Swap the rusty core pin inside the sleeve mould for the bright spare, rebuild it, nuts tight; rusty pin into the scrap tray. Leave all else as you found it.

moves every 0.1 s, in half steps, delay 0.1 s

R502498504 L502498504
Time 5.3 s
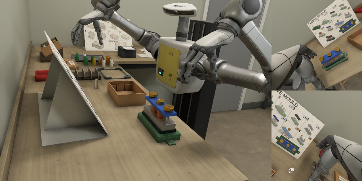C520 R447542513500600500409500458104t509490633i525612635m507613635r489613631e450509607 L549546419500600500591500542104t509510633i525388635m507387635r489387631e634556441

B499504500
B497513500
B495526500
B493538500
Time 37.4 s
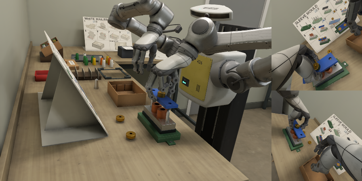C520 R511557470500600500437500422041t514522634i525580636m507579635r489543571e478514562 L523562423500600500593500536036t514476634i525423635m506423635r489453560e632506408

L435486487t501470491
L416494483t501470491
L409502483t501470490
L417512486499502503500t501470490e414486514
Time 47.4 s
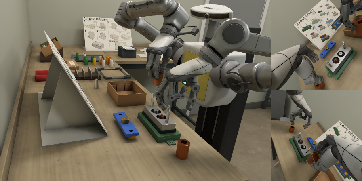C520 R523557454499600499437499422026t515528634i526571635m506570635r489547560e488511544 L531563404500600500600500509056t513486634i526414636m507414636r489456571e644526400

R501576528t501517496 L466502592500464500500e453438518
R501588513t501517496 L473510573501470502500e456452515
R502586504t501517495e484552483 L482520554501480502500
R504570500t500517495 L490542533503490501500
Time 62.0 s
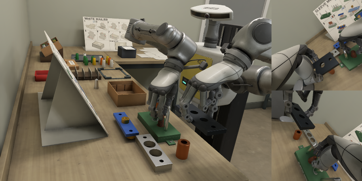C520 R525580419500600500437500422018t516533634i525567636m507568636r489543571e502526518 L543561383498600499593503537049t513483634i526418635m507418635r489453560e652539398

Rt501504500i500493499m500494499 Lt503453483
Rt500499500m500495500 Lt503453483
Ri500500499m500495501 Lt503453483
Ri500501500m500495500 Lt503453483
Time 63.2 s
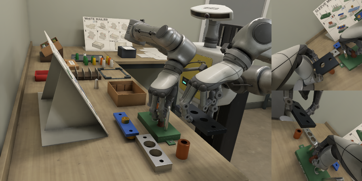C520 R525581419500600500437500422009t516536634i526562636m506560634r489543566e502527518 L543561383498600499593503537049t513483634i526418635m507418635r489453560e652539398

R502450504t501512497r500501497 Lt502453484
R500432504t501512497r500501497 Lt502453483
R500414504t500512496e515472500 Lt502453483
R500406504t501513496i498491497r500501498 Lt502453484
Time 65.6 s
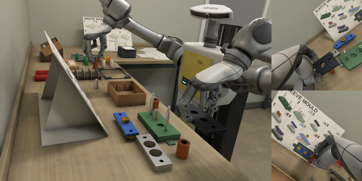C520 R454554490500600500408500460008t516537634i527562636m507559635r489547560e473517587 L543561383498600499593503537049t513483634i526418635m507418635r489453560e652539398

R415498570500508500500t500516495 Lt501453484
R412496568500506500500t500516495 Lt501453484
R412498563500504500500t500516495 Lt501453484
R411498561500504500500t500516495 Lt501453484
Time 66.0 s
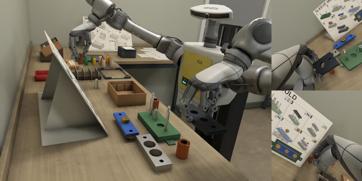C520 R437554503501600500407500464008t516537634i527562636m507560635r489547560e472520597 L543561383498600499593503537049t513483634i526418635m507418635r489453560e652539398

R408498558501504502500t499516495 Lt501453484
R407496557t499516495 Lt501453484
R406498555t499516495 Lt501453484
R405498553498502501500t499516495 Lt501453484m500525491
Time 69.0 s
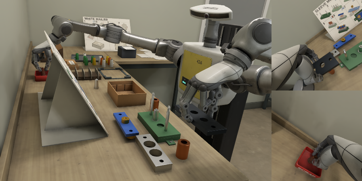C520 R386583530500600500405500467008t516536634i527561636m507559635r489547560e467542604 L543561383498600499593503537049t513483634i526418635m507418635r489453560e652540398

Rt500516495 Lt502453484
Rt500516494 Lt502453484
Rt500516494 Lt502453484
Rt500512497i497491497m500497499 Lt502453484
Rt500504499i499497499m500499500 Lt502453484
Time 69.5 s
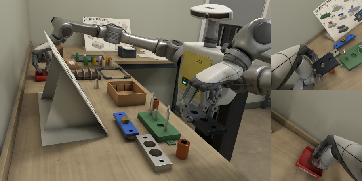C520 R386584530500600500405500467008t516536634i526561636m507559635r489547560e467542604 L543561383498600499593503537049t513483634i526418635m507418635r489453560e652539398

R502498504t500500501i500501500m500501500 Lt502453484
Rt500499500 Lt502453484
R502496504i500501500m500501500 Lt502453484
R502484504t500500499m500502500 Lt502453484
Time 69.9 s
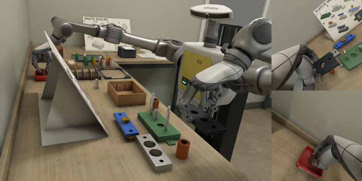C520 R386584530500600500405500467011t516534635i527563636m507560635r489547560e467542604 L543561383498600499593503537049t513483634i526418635m507418635r489453560e652539398

R501464502t500498499i500503499m500504500 Lt502453484
R501436502t499494499i500508499m500509500r500499503 Lt501453484
R507418501t499493500i500509500m500510500r500497506 Lt501453484
R521418497500498500500t499497501r500497507 Lt501453484
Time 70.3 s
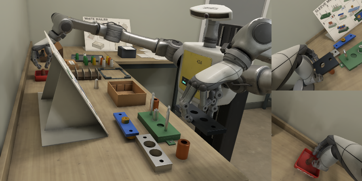C520 R386576530500600500405500467018t515532634i526567635m507565635r489547561e467539603 L543561383498600499593503537049t513483634i526418635m507418635r489453560e652540398

R538430492500496500500t500500501m500503501r500498507 Lt501453484
R565456484500492500500i499500500 Lt501453484
R589478478500488500500r500500503 Lt501453484
R601492475500486500500 Lt501453484
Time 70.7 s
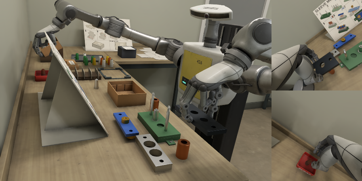C520 R396562527500600500407500463028t515529635i526573635m507572636r489543570e470531607 L543561383498600499593503537049t513483634i526418635m507418635r489453560e652540398

R604498474501486497500 Lt501453484
R605500471501486497500 Lt501453484
R607498470499486498500 Lt501453484
R608498472499486498500 Lt501453484
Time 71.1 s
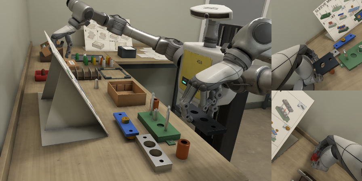C520 R419562520499600500411499454027t515529635i526572635m507572636r489543571e472529613 L543561383498600499593503537049t513483634i526418635m507418635r489453560e652539398

R606498473501486497500 Lt501453484
R605498471500486496500 Lt501453484
R603500472498486496500 Lt501453484
R594502476499486498500 Lt501453484
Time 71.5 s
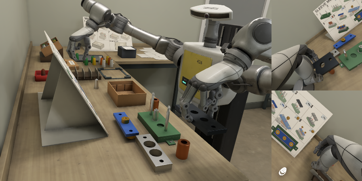C520 R442561513499600500416500445027t515529635i526572635m507572636r489543571e472526613 L543561383498600499593503537049t513483634i526418635m507418635r489453560e652539398

R581506480501488497500 Lt501453484
R555522486501492497500 Lt501453484
R530538493499496498500 Lt501453484
R513542499 Lt501453484
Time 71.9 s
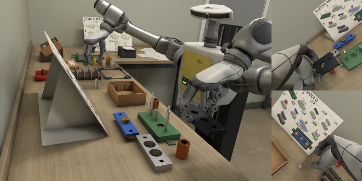C520 R456565509500600500421500439027t515529635i526572635m507572636r489543571e472527611 L543561383498600499593503537049t513483634i526418635m507418635r489453560e652539398

R505534502 Lt501453484
R502520504 Lt501453484
Lt501453484
Lt501453484
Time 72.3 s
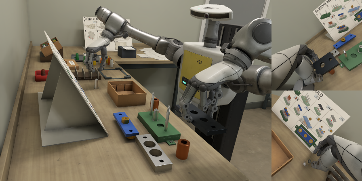C520 R457571509500600500421500439027t515529635i526572635m507572636r489543571e471529611 L543561383498600499593503537049t513483634i526418635m507418635r489453560e652539398

Lt500453484
Lt500453484
Lt500453484
Lt500453484
Lt500453484
R501500502 Lt500453484
R501514502 Lt500453484
R501530502 Lt500453484
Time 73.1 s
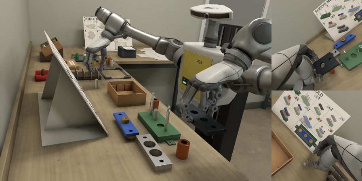C520 R457572508500600500421500439027t515529635i526572635m507572636r489543571e471529611 L543561383498600499593503537049t513483634i526418635m507418635r489453560e652539398

R502546504 Lt500453483
R502552504t501503500i500498500m500498500 Lt500453483
R502544504t501506500i500495500m500494500 Lt500453484
R502528504t501506500i500495500 Lt500453484
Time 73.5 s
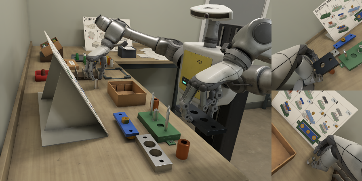C520 R457582508500600500421500439024t515530635i526571635m507571636r489543571e470534612 L543561383498600499593503537049t513483634i526418635m507418635r489453560e652539398

R502514504t501505500i500495500m500494500 Lt500453484
Rt501505500i500495500m500494500 Lt500453483
R501498502t500500499i500495500m500494500 Lt500453483
Ri500494500m500499500 Lt500453483
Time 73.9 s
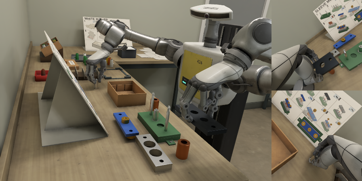C520 R457585508500600500421500439012t516536635i526565636m507563636r489543571e469536612 L543561383498600499593503537049t513483634i526418635m507418635r489453560e652539398

Rt501506498i500498499m499498498 Lt500453484
Rt502514497i499498499m499496498r500500498 Lt500453484
Rt502517496i499497498m499494497r500500497 Lt500453483
Rt501513497i499494498r500500497 Lt500453483m500525490
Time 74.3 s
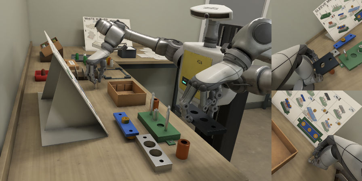C520 R457585508500600500421500439009t517538634i526565636m506562635r489544569e469536612 L543561383498600499593503537049t513483634i526418635m507418635r489453560e652539398

Rt501511497i498492497m500494497r500500497 Lt500453483
Rt501510497r500500497 Lt500453484
R502496504t501510497i498492497r500500497 Lt500453484m497524491
R502484504t501511497r500501497 Lt500453484
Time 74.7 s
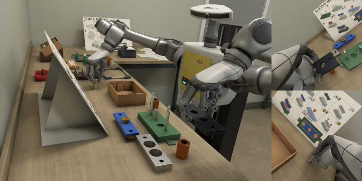C520 R457585508500600500421500439008t517538634i526565636m506561635r489544565e469536612 L543561383498600499593503537049t513483634i526418635m509418635r489453560e652539398

R502466504t501512496r500501497 Lt500453484
R501440502t501512496r500501497 Lt500453484m499525491
R501418502t501513495i498491497m500494497 Lt500453484
R504404500t501514495i498490497m500493497r500501498 Lt500453484
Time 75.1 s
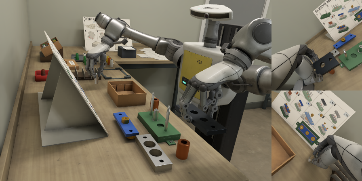C520 R457573508500600500421500439008t517538634i526565635m506561635r489545562e471531611 L543561383498600499593503537049t513483634i526418635m509418635r489453560e652539398

R507400497t501516495 Lt500453484
R518416481500498500500t501516495r500502499 Lt500453484
R532438464499496503500t500516495 Lt500453484
R547466444497496503500t500515495i498489496m500492497 Lt500453484
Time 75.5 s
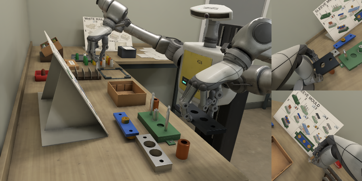C520 R461556504500600500422500438008t517539634i526565636m507561635r489547560e472522605 L543561383498600499593503537049t513483634i526418635m509418635r489453560e652539398

R561486429497494503500t500515495 Lt500453484
R566494423497494503500t500515495e501480419 Lt500453484
R566496423496494502500t500515495e505480417 Lt500453484
R566498423496494502500t500516495e508484415 Lt500453484
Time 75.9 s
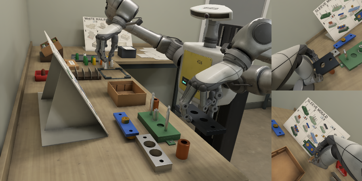C520 R474554486498600498425497434008t517538634i526564636m507561635r489547560e472518588 L543561383498600499593503537049t513483634i526418635m509418635r489453560e652539398

R566498423495494504500t500516495 Lt500453484
R565498421495494504500t500516494m499493496 Lt500453484
R566496423495494502500t500516494 Lt500453484
R566498423495492502500t500516494 Lt501453484
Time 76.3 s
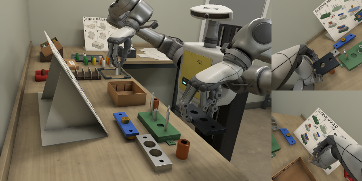C520 R488554468496600496428494431008t517538634i526564636m506560635r489547560e476514569 L543561383498600499593503537049t513483634i526418635m509418635r489453560e652539398

R566498423495492504500t500515495 Lt501453484i497523495
R566498423497494503500t500515495 Lt501453484
R566496423495494502500t500515495 Lt501453484
R568496422495494502500t500515495 Lt501453483
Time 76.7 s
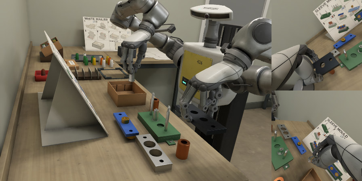C520 R502554450494600493431491428008t517538634i526564636m506560635r489547560e484512550 L543561383498600499593503537049t513483634i526418635m509418635r489453560e652539398

R566496423495494504500t500515495 Lt501453483
R566496423495494504500t500515495 Lt501453483
R564498423495494502500t500515495 Lt501453483
R560498428495494502500t500515495m500494497 Lt501453483
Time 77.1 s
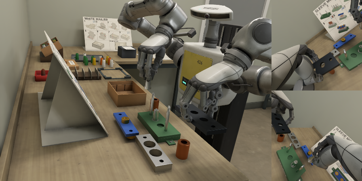C520 R515554434492599492434489425008t517538634i526564636m506560635r489547560e492511537 L543561383498600499593503537049t513483634i526418635m509418635r489453560e652539398

R555500436495494502500t500515495 Lt501453483
R541512454495494502500t499515495 Lt501453483
R525530473t499515495 Lt501453483
R509556490t499515495 Lt501453483
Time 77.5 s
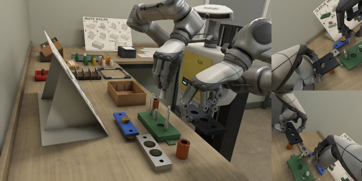C520 R525556420491599489438486423008t517538634i526564636m506560635r489547560e503512524 L543561383498600499593503537049t513483634i526418635m509418635r489453560e652539398

R502574499t499515495 Lt501453483
R502568504t499515495 Lt501453483
R502554505t499515495 Lt501453483
R502540505t499515495 Lt501453484
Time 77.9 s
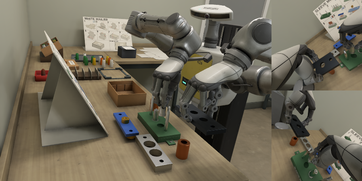C520 R526573419491599488438485423008t517538634i526564636m506560635r489547560e502520521 L543561383498600499593503537049t513483634i526418635m509418635r489453560e652539398

R502528504t499515495 Lt501453484
R502512504t499515495 Lt501453483
Rt499515495 Lt502453483
Rt499515495i497489496 Lt502453484
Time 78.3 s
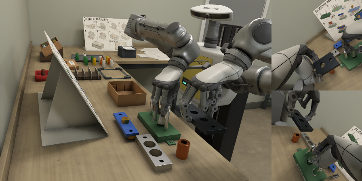C520 R526577420491599488438485423008t517538634i526564636m506560635r489547560e501522520 L543561383498600499593503537049t513483634i526418635m509418635r489453560e652539398

Rt499515495 Lt502453484m497525490
Rt499515495 Lt502453484
Rt499515495 Lt502453484
Rt499515495 Lt502453484i498523494
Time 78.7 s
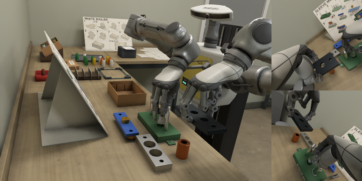C520 R526577420491599488438485423008t517538634i525564636m506560635r489547560e501522521 L543561383498600499593503537049t513483634i525418635m507418635r489453560e652539398

Rt498515495 Lt502453484
R502498504t498515495 Lt502453484
R501504502t498515495 Lt502453483
R501508502t498515495 Lt501453483
R500508504t498515495 Lt501453484
R500506504t498515495e498514495 Lt501453484
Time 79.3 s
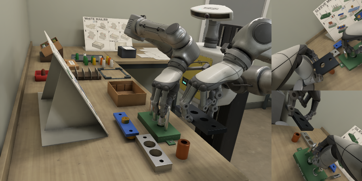C520 R526578419491599488438485423008t517538634i525564636m506560635r489547560e501522520 L543561383498600499593503537049t513483634i525418635m507418635r489453560e652539398

R502502505t498515495 Lt501453484
R506500508t498515495 Lt501453484
R505498507502500499500t498515495m500495498 Lt501453484
R502496504505500496500t498515495 Lt501453484
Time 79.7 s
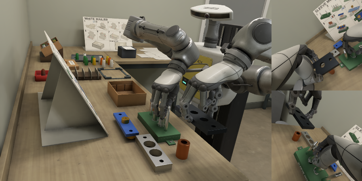C520 R526580420491599488438485423008t517538634i525564636m506560635r489547560e500523520 L543561383498600499593503537049t513483634i525418635m507418635r489453560e652539398

R500498500509500491500t497515495 Lt501453484
R497498497515500489500t497515495 Lt501453484
R497500497513500490500t497515495 Lt501453484
R497504497509500491500t497515495 Lt501453484
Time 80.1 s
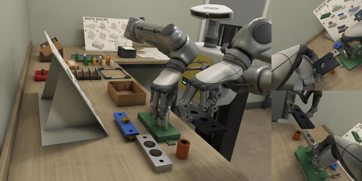C520 R526580419497600497437496423008t517538634i525564636m506560635r489547560e501526518 L543561383498600499593503537049t513483634i525418635m507418635r489453560e652539398

R499508498t497515495 Lt501453484
R500510500t497515495 Lt501453484
Rt497516494 Lt501453484
Rt497516494 Lt501453484
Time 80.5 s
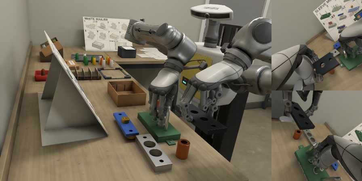C520 R525580419500600500437500422008t516537634i525563635m506559634r489547560e502527518 L543561384498600499593503536049t513483634i525418635m507418635r489453560e652539398

Rt497516495 Lt501453484
Rt497517495m500497499 L501494502t501453484
Rt497517495 Lt500453484
R501498502505500502500t497517495i499491497 Lt500453484
R501490502508500503500t497517495 Lt500453484
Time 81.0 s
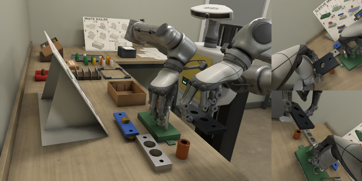C520 R525580419500600501437501422008t516537634i525563635m506559635r489547560e503526517 L543561383498600499593503537049t513483634i525418635m507418635r489453560e652539398

R501492502505500502500t496517494i498490496 Lt500453484
Rt496516494 Lt500453484
Rt496516495 Lt500453484
R502496504t496515495i498489496 Lt500453484
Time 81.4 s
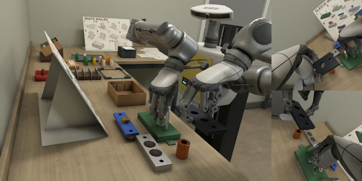C520 R525579419499600504437502422008t516538634i525564635m506560635r489547560e504526516 L543561383498600499593503537049t513483634i525418635m507418635r489453560e652539398

Rt496515495 Lt500453484
Rt496516495 Lt500453484
Rt496516495 Lt500453484
R502500504t496516495 Lt500453484
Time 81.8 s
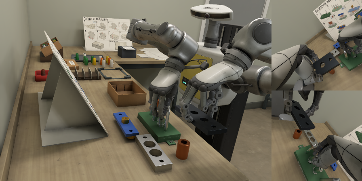C520 R525579419499600504437502422008t516538634i526564635m506560635r489547560e504526516 L543561383498600499593503537049t513483634i525418635m507418635r489453560e652539398

Rt496516494 Lt500453484
R502502504t495516494 Lt500453484
Rt495516494 Lt500453484
R502502504t495516495 Lt500453484
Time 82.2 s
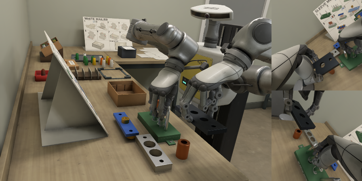C520 R525580419499600504437502422008t516538634i526564635m506560635r489547560e504526516 L543561383498600499593503537049t513483634i525418635m507418635r489453560e652539398

Rt495516495 Lt500453484
Rt495516494 Lt499453484
R502498504t495516494 Lt499453484
R501498502t495516494 Lt499453484
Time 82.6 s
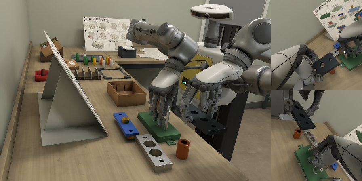C520 R525580419499600503437502423008t516537634i526563635m506559635r489547560e504526516 L543561383498600499593503537049t513483634i525418635m507418635r489453560e652539398

Rt495516495 Lt499453484
R501496502t495516495 Lt499453484m500525491
R500496504t495516495 Lt499453484
R501496506t495516494 Lt499453484
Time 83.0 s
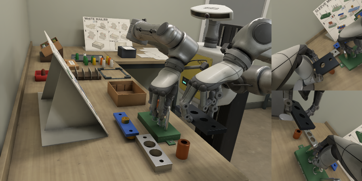C520 R525580419499600504437502422008t516537634i526563635m506560635r489547560e504526516 L543561383498600499593503537049t513483634i526418635m509418635r489453560e652539398

R501494506t495516494 Lt499453484m498524491
R501496506t495516494 Lt499453484
Rt495516495 Lt499453484
R502502504t495516495 Lt499453484
